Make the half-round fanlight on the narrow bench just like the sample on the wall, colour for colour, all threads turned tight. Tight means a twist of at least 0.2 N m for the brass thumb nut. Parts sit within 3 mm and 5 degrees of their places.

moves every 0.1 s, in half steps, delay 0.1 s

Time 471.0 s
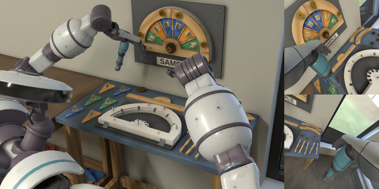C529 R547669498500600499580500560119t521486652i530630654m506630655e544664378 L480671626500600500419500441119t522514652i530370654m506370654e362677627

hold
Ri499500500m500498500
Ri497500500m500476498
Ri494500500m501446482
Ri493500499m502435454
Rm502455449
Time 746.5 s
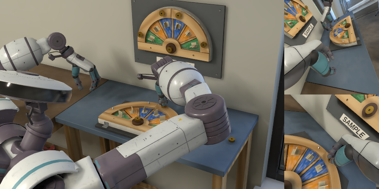C529 R512715613500600502521498598000t515552652i533562654m509577654e538650474 L424706644500600501401500511032t522468654i534416655m509416655e299675604

R506504498
hold
hold
hold
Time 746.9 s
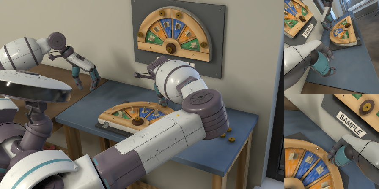C529 R512715613501600502529498596000t514552652i533562654m510577654e536647475 L424706644500600501401500511032t522468654i534416655m509416655e299675604

hold
R506504496498518500500
R506504496498534500500
R506506498498542498500
R506506498498544498500e478476526
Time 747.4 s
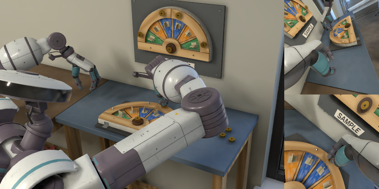C529 R512715613500600502539498592000t513552651i533562654m510577655e535645476 L424706644500600501401500511032t522468654i534416655m509416655e299675604

R506506496498544500500
R506506496498544500500
R506506496496544500500e474482532
R506506496496542500500
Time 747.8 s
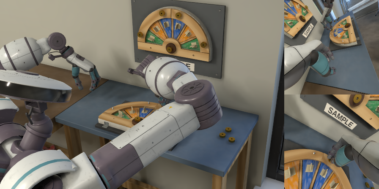C529 R512715613501600502564498577000t512553651i533561653m510578655e531642482 L424706644500600501401500511032t522468654i534416655m509416655e299675604

R506506494498528500500
R506506494498514500500
hold
hold
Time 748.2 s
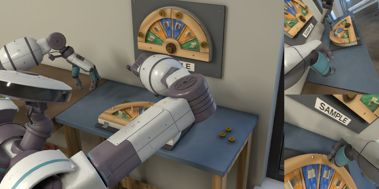C529 R512715613501600502577498564000t511553651i533560653m510578655e528640486 L424707645500600501401500511032t522468654i534416655m509416655e299675604

hold
R507506492498518500500
R507506492498534500500
R506506494496544500500e469492538
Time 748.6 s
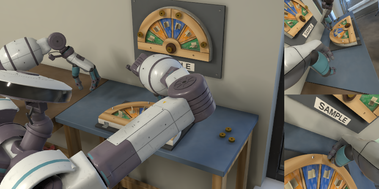C529 R512715613502600502579498561000t511553651i533560653m510578655e527639487 L424706644500600501401500511032t522468654i534416655m509416655e299675604

R504506494496546502500
R505506492496546502500
R505506492498542502500
R505506490498528500500e480498523
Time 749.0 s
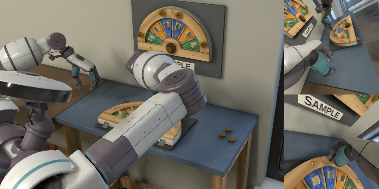C529 R512715614502600501594498535000t509554650i533559652m510579654e521639494 L424707645500600501401500511032t522468654i534416655m509416655e299676605

hold
hold
hold
hold
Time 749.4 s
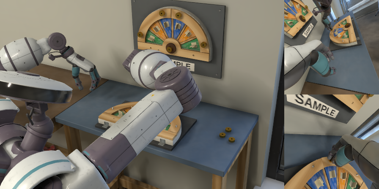C529 R512715614503600501597497525000t508555650i532558652m510579654e519638497 L424707645500600501401500511032t522468654i534416655m509416655e299676605

hold
R500498498500500500500
hold
hold
hold
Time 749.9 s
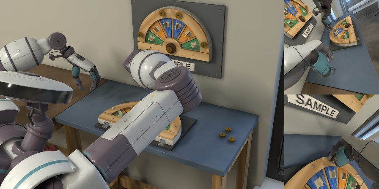C529 R512715614503600501597497526000t508555650i532558652m510579654e519638497 L424706644500600501401500511032t522468654i534416655m509416655e299676605

R500500500500500500500
hold
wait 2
Rt515521492i498494497
Rt514512496i500500499m499487496
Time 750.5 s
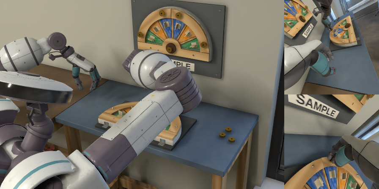C529 R512715614503600501596496526000t508555650i532558652m509579654e519638497 L424706644500600501401500511032t522468654i534416655m509416655e299676605

Rt511497501i501511502m499494499
Rt509487503i501513502m500498500
Rt509486503i501515503
Rt505488502i501511501m500498499
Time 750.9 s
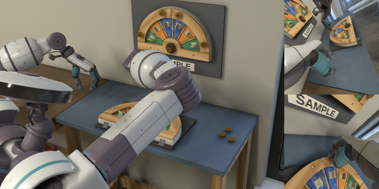C529 R512714614503600501597496526006t518547652i533569654m509578655e519638497 L424706644500600501401500511032t522468654i534416655m509416655e299676605

Rt504495501i500506501
Rt501499500i500502500m500497499
R502500496t500501500
R515492487498494504500
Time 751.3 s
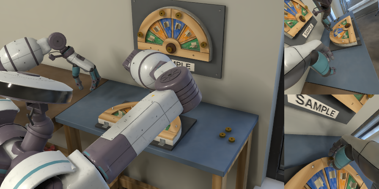C529 R512715614503600501597497526018t522539653i534577655m509578655e519638497 L424706644500600501401500511032t522468654i534416655m509416655e299676605

R534484472496482504500t500498500i500502500m499499499
R567490457498460502500t500494500i500506500m499505500e560494418
R596502445500440500500t500493500i500507500m500508500e583506382
R615512436502426500500e592524360
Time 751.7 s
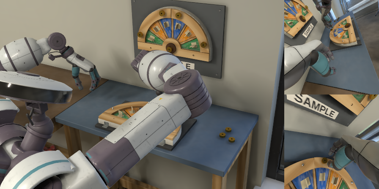C529 R521713608502600499590499544024t522536653i534580654m509579654e525637489 L424707645500600501401500511032t522468654i534416655m509416655e299676605

R617514434502422500500t500497500e587542358
R609514440502426500500m500502500e568540371
R598512447502434502500e550538389
R592510453502440502500e539542409
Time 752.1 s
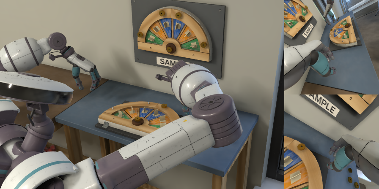C529 R543716595503600499556499583032t521532653i534584654m509584654e541643462 L424706644500600501401500511032t522468654i534416655m509416655e299676605

R588510452502442502500e533552428
R586512454502444502500e526558444
R585512456502446502500e523580454
R585508458502446500500e520606471
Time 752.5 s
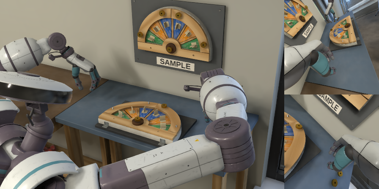C529 R560718586502600500518500598032t521532653i534584654m509585654e548653447 L424706644500600501401500511032t522468654i534416655m509416655e299676605

R581512456502448500500e513618485
R573518459502454502500e506594504
R556520468500464502500
R531522484498478500500
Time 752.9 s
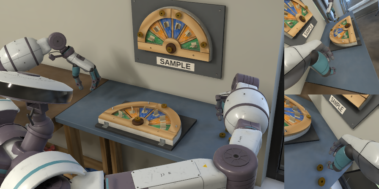C529 R576721578500600502483498599032t521532653i534584654m509585654e551673443 L424706644500600501401500511032t522468654i534416655m509416655e299676605

R510520495
hold
R502504500500500500500
hold
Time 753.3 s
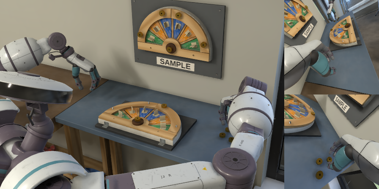C529 R578724576500600501477499597032t521532653i534584654m509585654e550677445 L424706644500600501401500511032t522468654i534416655m509416655e299676605

hold
hold
R500510500
R500518500
R500522500
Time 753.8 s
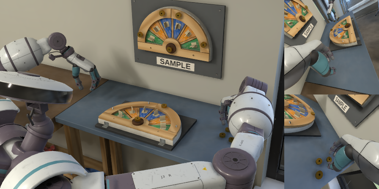C529 R578725576500600501477499597032t521532653i534584654m509585654e550678445 L424706644500600501401500511032t522468654i534416655m509416655e299676605

R500518502
R500514502
R500510500
hold
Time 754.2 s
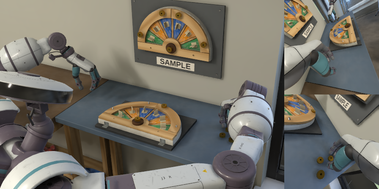C529 R578729577500600501477499597032t521532653i534584654m509585654e550680445 L424706644500600501401500511032t522468654i534416655m509416655e299676605

hold
Rt500502500i500499500m500499500
Rt500505500i500496500m500496500
Rt500505500i500496500
Rt500505500i500495500m500496500
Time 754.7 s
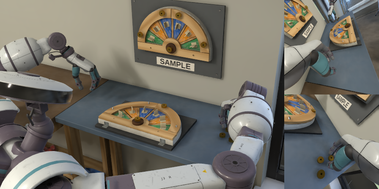C529 R578729576500600501477499597027t521534653i534581654m509582654e550680445 L424706644500600501401500511032t522468654i534416655m509416655e299676605

Rt500505500i500495500m500496500
Rt500505500i500495500m500496501
Rt500506500i500495500m500496501
Rt500501499i500501500m500495500
